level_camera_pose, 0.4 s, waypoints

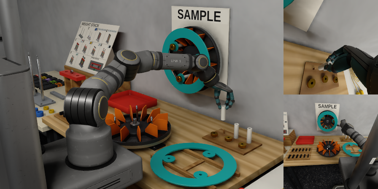R 308 502 1321, 0 100 0, 100 0 7, 11, tips 13 28 105, 18 50 106, 3 52 105. Base. Camera 1430, -1 31 95, 100 4 0
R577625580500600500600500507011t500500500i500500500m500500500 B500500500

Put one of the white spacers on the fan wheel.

R553612578500600500600500495000t501507498i499496498m500497499
